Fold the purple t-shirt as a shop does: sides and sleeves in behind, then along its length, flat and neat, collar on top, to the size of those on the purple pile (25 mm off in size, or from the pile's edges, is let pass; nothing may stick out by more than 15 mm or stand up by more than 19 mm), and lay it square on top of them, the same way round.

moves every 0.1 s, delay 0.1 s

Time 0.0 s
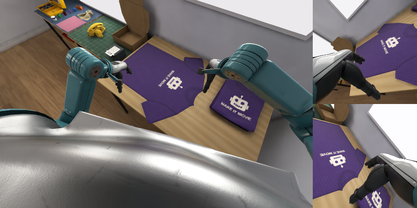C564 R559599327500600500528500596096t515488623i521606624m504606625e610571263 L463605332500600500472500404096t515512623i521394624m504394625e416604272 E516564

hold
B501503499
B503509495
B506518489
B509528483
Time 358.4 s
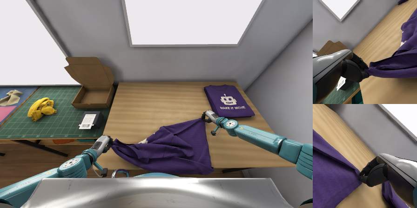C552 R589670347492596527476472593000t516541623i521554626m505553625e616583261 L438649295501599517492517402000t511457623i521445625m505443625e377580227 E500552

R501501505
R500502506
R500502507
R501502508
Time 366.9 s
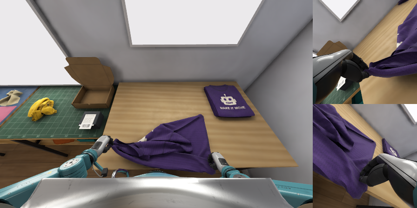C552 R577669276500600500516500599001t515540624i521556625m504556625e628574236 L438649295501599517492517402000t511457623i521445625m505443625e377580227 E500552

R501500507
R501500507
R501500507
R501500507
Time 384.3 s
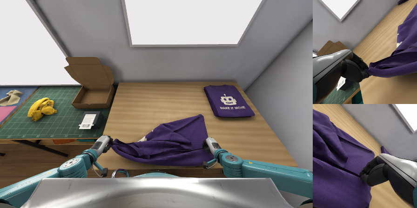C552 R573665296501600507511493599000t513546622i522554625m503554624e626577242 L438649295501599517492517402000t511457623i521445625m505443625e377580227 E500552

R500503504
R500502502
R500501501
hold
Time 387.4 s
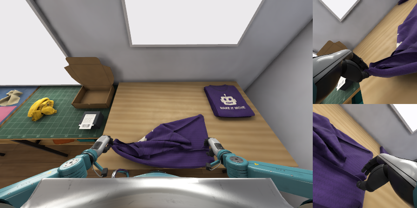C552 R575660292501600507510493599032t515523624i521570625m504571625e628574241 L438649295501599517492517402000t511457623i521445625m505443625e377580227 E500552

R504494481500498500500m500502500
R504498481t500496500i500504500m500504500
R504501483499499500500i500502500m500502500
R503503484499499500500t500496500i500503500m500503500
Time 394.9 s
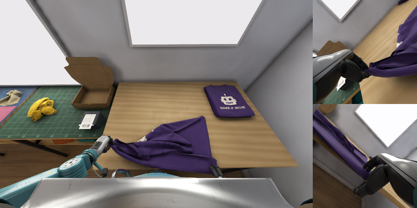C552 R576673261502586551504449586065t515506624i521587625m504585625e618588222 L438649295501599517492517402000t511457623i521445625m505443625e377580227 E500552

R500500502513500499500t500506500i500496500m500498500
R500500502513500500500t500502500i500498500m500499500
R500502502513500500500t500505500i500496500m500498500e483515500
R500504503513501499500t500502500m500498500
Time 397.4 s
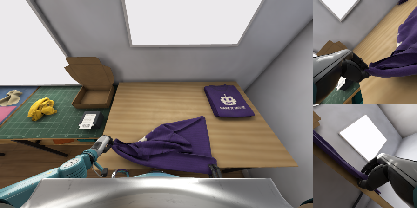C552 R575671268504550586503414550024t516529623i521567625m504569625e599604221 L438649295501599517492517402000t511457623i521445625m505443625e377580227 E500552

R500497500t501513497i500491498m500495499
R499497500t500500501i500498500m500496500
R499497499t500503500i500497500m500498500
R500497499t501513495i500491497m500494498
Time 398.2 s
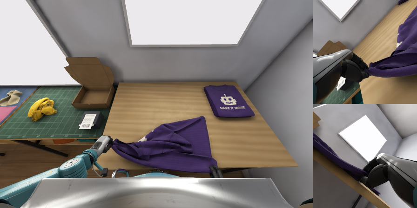C552 R575669268504550586503414550001t516542621i520557623m504559623e601602221 L438649295501599517492517402000t511457623i521445625m505443625e377580227 E500552

R500499500t504528485i500479491m501491497
R500499501
Ri502478490m500491496
Rt503527486i500479491m500491497
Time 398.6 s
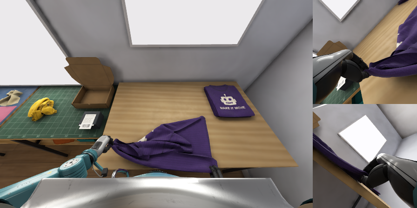C552 R575669268504550586503414550000t516542621i519557624m505558623e602602221 L438649295501599517492517402000t511457623i521445625m505443625e377580227 E500552

Rt503526487
Rt503527486
Rt502529485i495479490m501489495
Ri495480491
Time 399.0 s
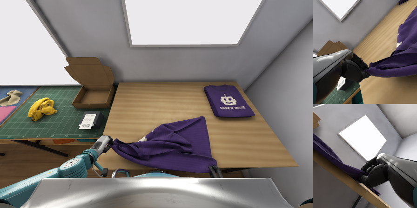C552 R575668268504550586503413550000t518541622i525555624m504558624e602602221 L438649295501599517492517402000t511457623i521445625m505443625e377580227 E500552

R500500499t502531484i495479490
Rt504532482i497476488m500489494
Rt505533482i500475488m500489495
Rt505533481
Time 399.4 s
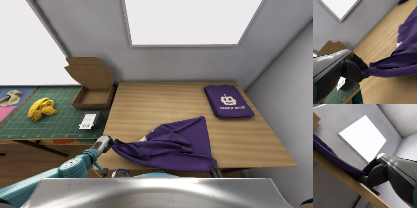C552 R575668268504550586503413550000t516542622i520556625m505557624e602602221 L438649295501599517492517402000t511457623i521445625m505443625e377580227 E500552

Ri498475487m500488494
Rt504534481
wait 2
R500499500
R500497501499500500500i498474487 L500499500
R501494501498500500500 L499498501501500500500
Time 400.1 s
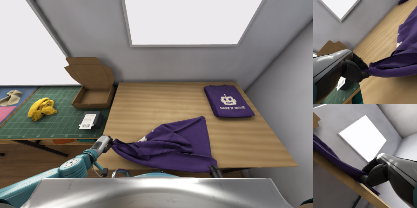C552 R575668268504550586503414550000t516542623i521556625m506557624e602602221 L438649295501599517492517402000t511457623i521445625m505443625e377580227 E500552

R501490502497499500500 L499497501502500500500
R501487503496499500500m499487494 L499496501502499500500
R502484505495500500500 L498496501502499500500
R502482506494500500500 L498495502503499500500
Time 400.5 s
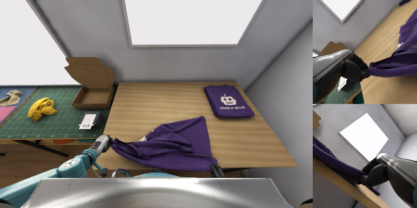C552 R576664269504555584503416555000t516541623i521556625m505556624e607598222 L438648296501598520492520402000t511457623i521445625m505443625e376579226 E500552

R502480508494500500500t504535480 L498494502504499499500
R503480510493500500500 L498494502504499499500
R503482512493500500500 L498495502504499500500
R503483514493499500500 L498495503503499500500
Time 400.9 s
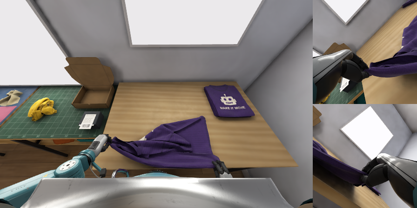C552 R577656272504563577503422563000t516541623i521556625m504556625e617590223 L437645297502597525494525403000t511457623i521445625m505443625e376578225 E500552

R503484516493499501500 L499495503503499500500
R504485519493499501500 L499495504504499500500
R504486520493499500500 L498495504504499500500
R504487521492498500500 L498496504503499500500
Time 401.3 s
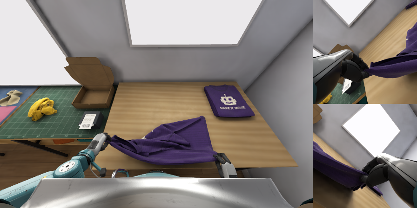C552 R578650279503571570503430571000t516541623i521556625m504556624e624581227 L436643298502595530495530405000t510457623i521445625m505443625e376578224 E500552

R504488522492498500500 L499496504503499500500
R504488522492499500500 L499495504504499500500
R504488522492499500500m501487494 L499495504504499500500
R503488521492499500500 L499495504503498500500
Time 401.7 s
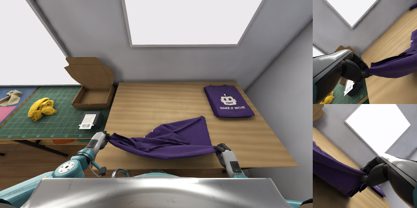C552 R580645288502579561501439579000t516541623i521556625m504556625e629572231 L436641300501594535496535406000t510457623i521445625m505443625e376578223 E500552

R503489521492499500500i498474487 L499496505503498500500
R503490521492499500500t505536479i498473486 L499495505503499500500
R503490521492499500500 L499495505503499500500
R503491519493499500500t505537479 L499496504503499500500e500501502
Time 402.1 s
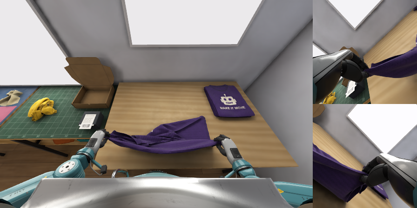C552 R581641297501586551500449586000t516541623i521555625m503555625e632565234 L435639302501592538498538408000t510457623i521445625m505443625e377579223 E500552

R502493516494499501500 L500497504503499500500
R502495513495500500500 L500497503502499500500
R502496511496500500500 L499497503
R501497507m502487493 L499498502501499500500
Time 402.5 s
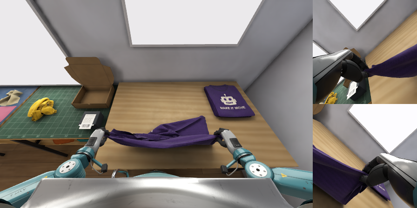C552 R582638303500590544500456590000t516541623i520556625m503555625e633560237 L435638304500591541499541409000t510457623i521445625m505443625e377580223 E500552

R500498505499500500500 L500499502
hold
R500499501
hold
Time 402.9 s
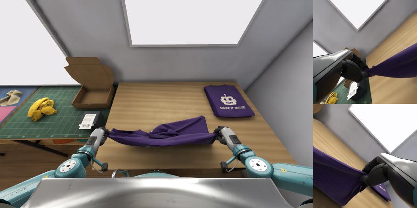C552 R582638305500591542500458591000t516541623i520556625m506555625e634559237 L435637305500591542500542409000t510457623i521445625m505443625e377580223 E500552

hold
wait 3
L500499500
R500496500e500495500 L500495500e503498493
R500489500e500489497 L500489500e507495486
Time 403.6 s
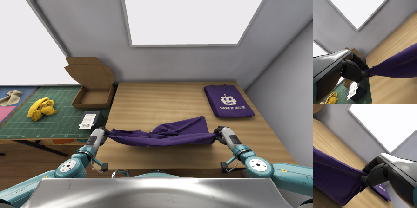C552 R582637305500591542500458591000t516541623i520556625m506555625e634559237 L435637305500591542500542409000t510457623i521445625m505443625e377580223 E500552

R501482500e500484494 L500483499e509491482
R500478499e500480493 L500478499e509488482
R500473500e501477494 L500473500e509485483
R500472500e501475494 L500472500e509484485
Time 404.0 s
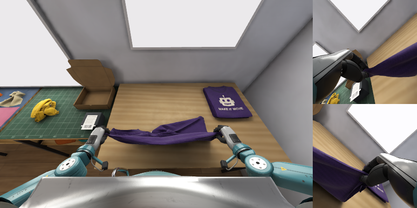C552 R582637306500591542500458591000t516541623i520556625m506555625e634559237 L435637306500591542500542409000t510457623i521445625m505443625e381583218 E500552

R500476500e500478495 L500475500e509485487
R500479500e500480496 L500478500e509485488
R500479500e499480496 L499479500e509485489
R500478500e500480495 L499479500e509484490
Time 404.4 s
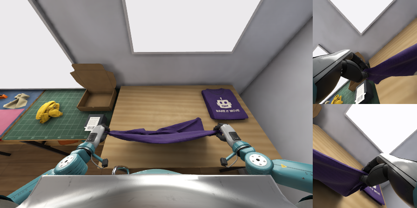C552 R582636308500591542500458591000t516541623i520556625m506555625e634560237 L435636308500591542500542409000t510457623i521445625m505443625e384586215 E500552

R500477500e500479495 L500478500e509484490
R500476500e500478496 L500476500e510484490
R500478500e499480496 L500478500e510485490
R500480500e499481496 L500479500e510485490
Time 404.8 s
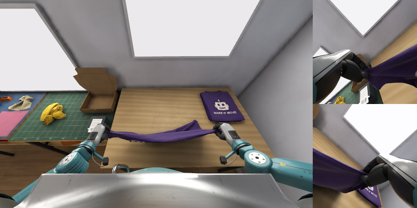C552 R582636309500591542500458591000t516541623i520556625m506555625e633560236 L435636309500591542500542409000t510457623i521445625m505443625e388589212 E500552

R500479500e499480495 L500479500e512485490
R500478500e499480495 L500478500e514485488
R500481500e498483494 L500481500e517487488
R500486500e498488493 L500486499e518490488
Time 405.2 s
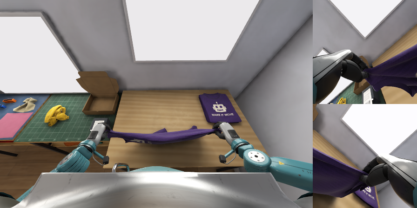C552 R582636310500591542500458591000t516541623i520556625m506555625e633562236 L435636310500591542500542409000t510457622i521445625m505443625e393592209 E500552

Re498495493 Le517497489
L500498500
hold
hold
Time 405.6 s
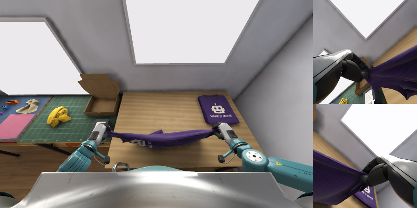C552 R582638311500591542500458591000t516541623i520556625m506555625e632565234 L435638311500591542500542409000t510457623i521445625m505443625e399595205 E500552

hold
hold
hold
hold
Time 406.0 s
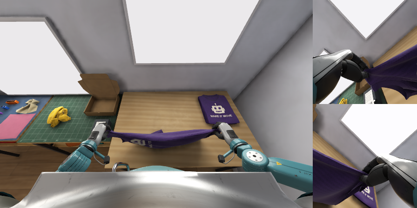C552 R582638311500591542500458591000t516541623i520556625m506555625e632564234 L435638311500591542500542409000t510457622i521445625m505443625e399595205 E500552

R500499500
hold
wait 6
R501498501 L499499501
R501495502 L499497502501500500500
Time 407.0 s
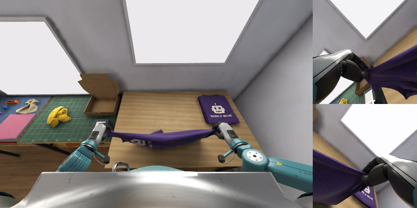C552 R582638311500591542500458591000t516541623i520556625m506555625e632564234 L435638311500591542500542409000t510457623i521445625m505443625e399595205 E500552

R501492504501500500500 L499493504
R501489506502500500500 L499489506502500500500
R502486509503500500500 L498486509503500500500
R502482512503500500500 L498483511503500500500
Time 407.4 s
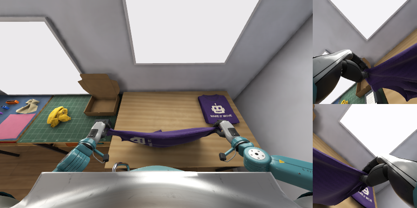C552 R582634313500590544500456590000t516541623i520556625m506555625e633562234 L435634313500590544500544410000t510457622i521445625m505443625e398595206 E500552

R502479514504500500500 L498479514504500500500
R501477515504499500500 L499477516505500500500
R501477516505500500500 L499477516505500500500
R501477517505500500500 L499476516505500500500
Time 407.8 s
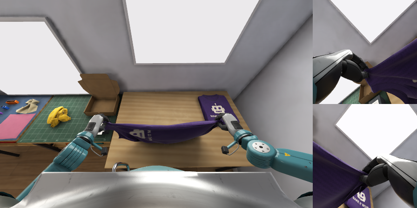C552 R583625319500587549499451587000t516541623i520556625m506555625e634559236 L434626319500587549500549413000t510456622i521445625m505443625e397596210 E500552

R502477517505500500500 L498476516504500500500
R502476517505500500500 L498477516504500500500
R501477516505500500500 L498477516505500500500
R500477517505500500500 L499477516505500500500
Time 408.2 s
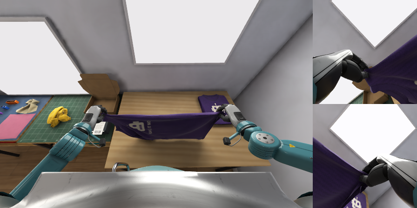C552 R584615326500584555500445584000t516541623i520556625m506555625e634556238 L434616326500584555500555416000t510456622i521445625m505443625e394597217 E500552

R500478517504500500500 L500477517505500500500
R500477517505500500500 L500477518505500500500
R499477517505500500500 L500478518505500500500
R499478518505500500500 L499478517505500500500
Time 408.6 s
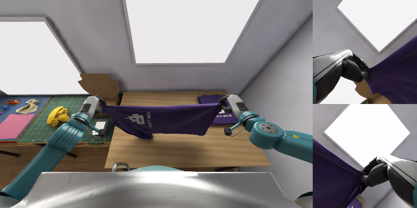C552 R584606334500580560500440580000t516541623i520556625m506555625e635555239 L434606334500580561500561420000t510456622i521445625m505443625e393598224 E500552

R500478518505500500500 L499478517505500500500e496500521
R500478518505500500500 L500478518505500500500e497499522
R500478518505500500500 L500478518505500500500
R500478518505500500500 L500478518505500500500
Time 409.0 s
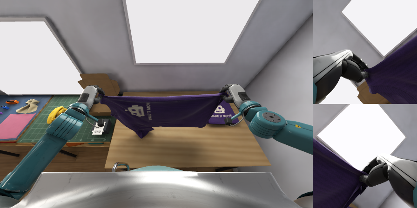C552 R583596342500575566500434575000t516541623i520556625m506555625e634557241 L434596341500575566500566425000t510456622i521445625m505443625e392598233 E500552

R500479518505500500500 L500478518505500500500
R500478518505500500500 L499478518505500500500
R500478519505500500500 L499479519505500500500
R500479519505500500500 L500480518505500500500
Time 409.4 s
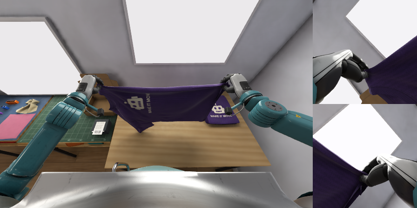C552 R584587350500571571500429571000t516541623i520556625m506555625e633560244 L433587349500570571500571430000t510456622i521446625m505442626e393598242 E500552

R500481517505500500500 L500481517504500500500
R500483515504500500500 L500482515504500500500
R500486512504500500500 L499486513504500500500
R500489510 L500489510503500500500
